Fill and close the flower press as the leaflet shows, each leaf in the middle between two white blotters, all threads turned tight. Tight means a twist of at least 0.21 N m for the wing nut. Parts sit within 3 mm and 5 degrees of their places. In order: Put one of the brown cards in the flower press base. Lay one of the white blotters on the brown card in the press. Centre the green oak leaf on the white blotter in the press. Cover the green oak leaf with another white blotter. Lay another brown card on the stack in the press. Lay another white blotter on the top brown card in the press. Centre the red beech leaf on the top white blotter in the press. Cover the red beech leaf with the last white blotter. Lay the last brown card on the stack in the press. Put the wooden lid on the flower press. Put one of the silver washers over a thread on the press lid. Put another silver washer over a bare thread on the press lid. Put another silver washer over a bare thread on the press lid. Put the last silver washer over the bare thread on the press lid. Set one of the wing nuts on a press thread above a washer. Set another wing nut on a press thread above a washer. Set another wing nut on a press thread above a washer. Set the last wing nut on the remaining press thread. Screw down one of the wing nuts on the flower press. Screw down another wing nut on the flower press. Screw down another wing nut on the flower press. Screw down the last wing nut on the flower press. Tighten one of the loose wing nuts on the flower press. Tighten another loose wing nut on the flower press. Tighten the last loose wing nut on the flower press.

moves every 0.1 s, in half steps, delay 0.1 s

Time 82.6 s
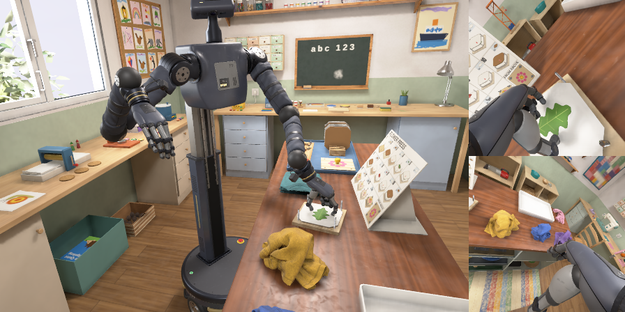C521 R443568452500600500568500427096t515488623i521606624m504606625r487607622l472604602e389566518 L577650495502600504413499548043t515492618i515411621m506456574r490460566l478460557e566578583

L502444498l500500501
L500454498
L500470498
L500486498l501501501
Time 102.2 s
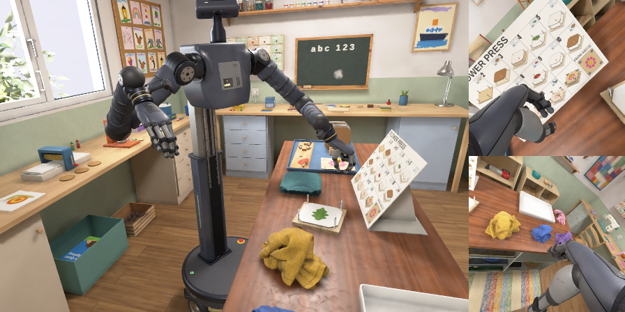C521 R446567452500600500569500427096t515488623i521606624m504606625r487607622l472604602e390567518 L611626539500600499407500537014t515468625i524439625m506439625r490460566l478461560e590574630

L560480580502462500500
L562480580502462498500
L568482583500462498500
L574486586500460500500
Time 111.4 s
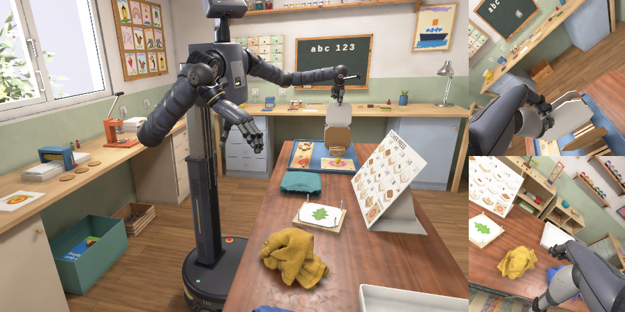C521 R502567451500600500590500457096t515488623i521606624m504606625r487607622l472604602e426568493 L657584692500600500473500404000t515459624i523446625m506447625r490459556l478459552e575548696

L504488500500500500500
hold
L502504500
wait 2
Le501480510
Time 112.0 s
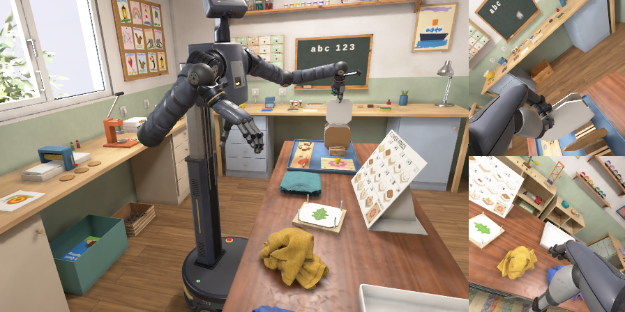C521 R502567451500600500590500457096t515488623i521606624m504606625r487607622l472604602e426568493 L657581692500600500473500404000t515459624i523447625m506447625r490457556l478458551e575546696

Le500464518
L502502500e502458518
Le503460514
Le501462512
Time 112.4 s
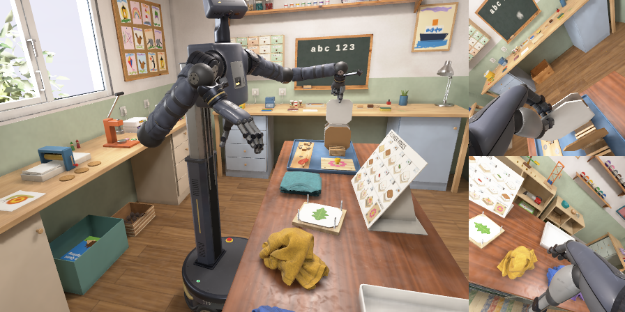C521 R502567451500600500590500457096t515488623i521606624m504606625r487607622l472604602e426568493 L657581692500600500473500404000t515459624i523447625m506447625r490457556l478458551e576541698

Le501464510
Le501466508
Le499468508
Le501466506
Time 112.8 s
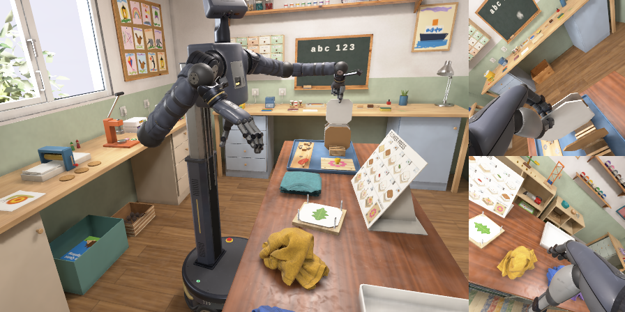C521 R502567451500600500590500457096t515488623i521606624m504606625r487607622l472604602e426568493 L657581692500600500473500404000t515459624i523447625m506447625r490457556l478458551e576533700

Le502470504
Le500472504
Le502472502
Le502470502
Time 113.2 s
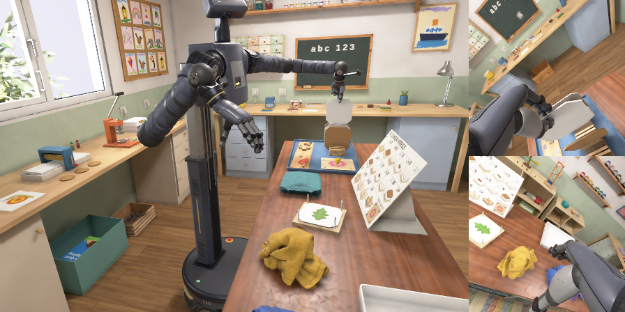C521 R502567451500600500590500457096t515488623i521606624m504606625r487607622l472604602e426568493 L657581692500600500473500404000t515459624i523447625m506447625r490457556l478458551e577527701

Le500474502
Le502476500
Le502474500
Le504472498
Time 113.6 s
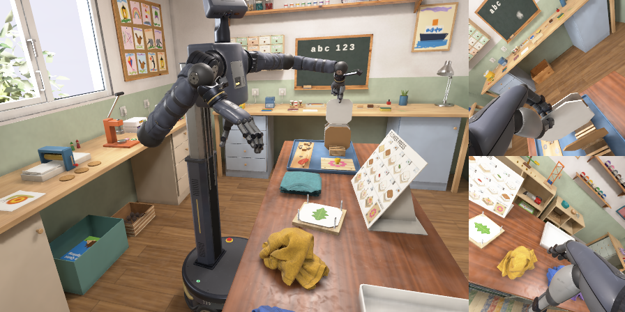C521 R502567451500600500590500457096t515488623i521606624m504606625r487607622l472604602e426568493 L657581692500600500473500404000t515459624i523447625m506447625r490457556l478458551e577522701

Re500496498 Le502472498
Re500498496 Le502472496
Le503470494
hold
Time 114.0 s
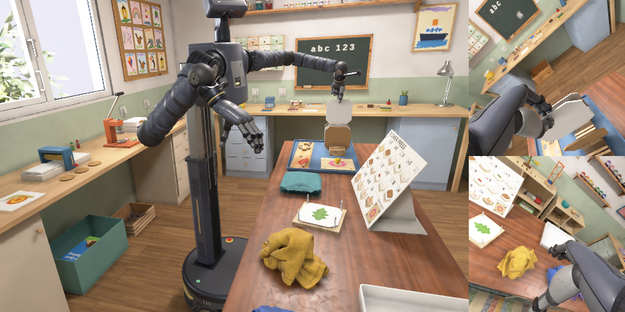C521 R502568451500600500590500457096t515488623i521606624m504606625r487607622l472604602e426567493 L657581692500600500473500404000t515459624i523447625m506447625r490457556l478458551e578516700

Le500486498
hold
hold
hold
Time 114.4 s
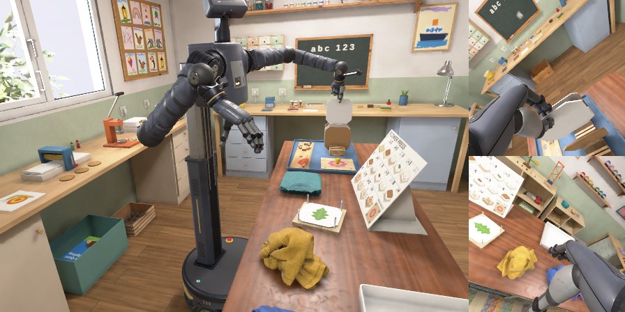C521 R502567451500600500590500457096t515488623i521606624m504606625r487607622l472604602e426567493 L657581692500600500473500404000t515459623i523447625m506447625r490457556l478458551e579513699

L502488500
L502474500
L502464500
L502462500
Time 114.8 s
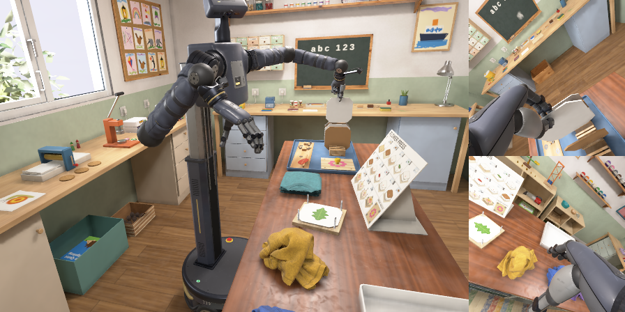C521 R502567451500600500590500457096t515488623i521606624m504606625r487607622l472604602e426567493 L657578692500600500473500404000t515459623i523447625m506447625r490457556l478458551e578512700

L502468500
L504478498
hold
L504500500
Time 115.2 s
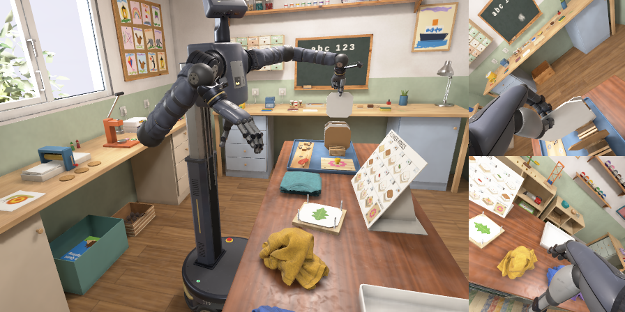C521 R502567451500600500590500457096t515488623i521606624m504606625r487607622l472604602e426567493 L657570692500600500473500404000t515459623i523447625m506447625r490457556l478458551e577511701

hold
hold
B500500499
B500500491
B500500476
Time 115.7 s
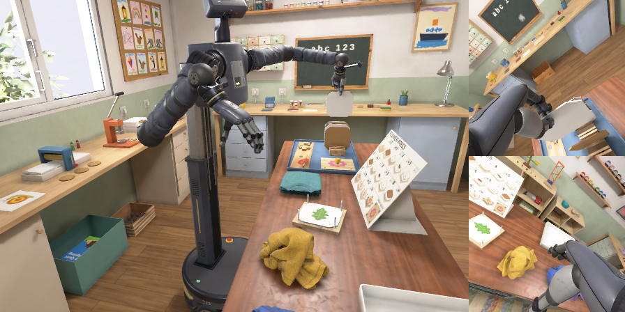C521 R502567451500600500590500457096t515488623i521606624m504606625r487607622l472604602e426567493 L657570692500600500473500404000t515459623i523447625m506447625r490457556l478458551e577511701

R500502498 L503504494 B500500458
L503502492 B500500444
R496504498 B500500436
B500500432
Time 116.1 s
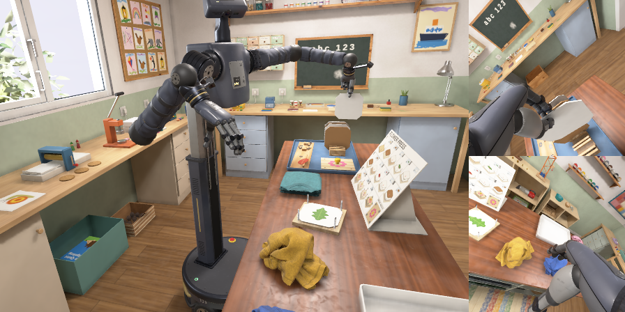C521 R485567449500600500585500448096t515488623i521606624m504606625r487607622l472604602e415567499 L667570672500600500463500407000t515459623i523447625m506447625r490457556l478458551e588511689

Lt500486495i499507498 B500500433
R500502502 B499500438
B499500449
B500500464
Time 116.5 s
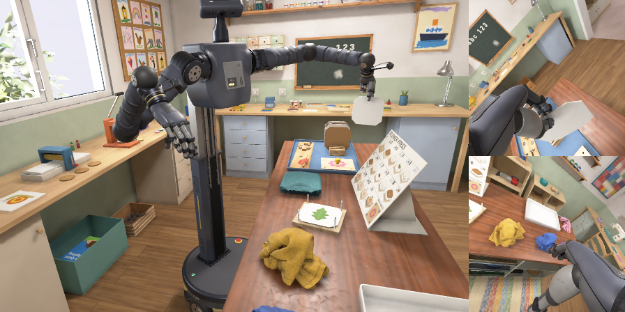C521 R455567450500600500573500432096t515488623i521606624m504606625r487607622l472604602e396568514 L676570633500600500445500416000t514459624i523447625m506447625r490457556l478458551e603511665

R504502500 B500500482
R506502501 L502504504
R506500501 L501504506
hold
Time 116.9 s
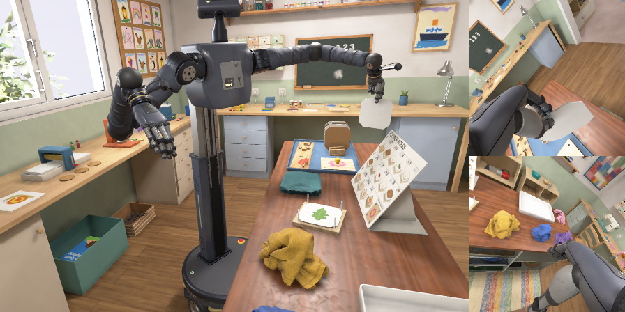C521 R444568452500600500568500427096t515488623i521606624m504606625r487607622l472604602e390568520 L678570619500600500440500420000t514460624i523447625m506447625r490457556l478458551e607511657

hold
hold
L496502496
L484502482496500504500
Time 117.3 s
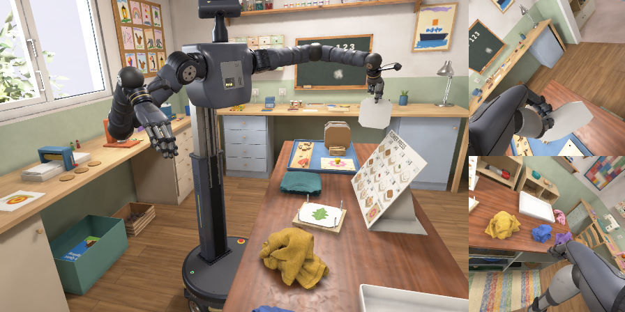C521 R445567452500600500569500427096t515488623i521606624m504606625r487607622l472604602e390567519 L678570620500600500440500420000t514460624i523447625m506447625r490457556l478458551e607511657

L469502465489498507500
L451504443485498511500
L437504427481498512500
L432502419479498514500
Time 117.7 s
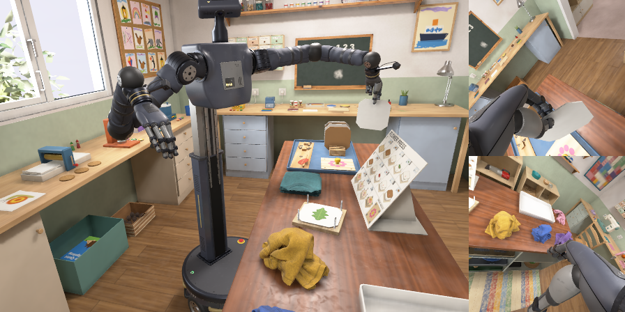C521 R445567452500600500569500427096t515488623i521606624m504606625r487607622l472604602e390567519 L671570613496600493441492420000t514459624i523447625m506447625r490457556l478458551e607511657

L432502419479498514500e503488488
L429502421478498516500
L431502421478498516500
L431504421478498516500
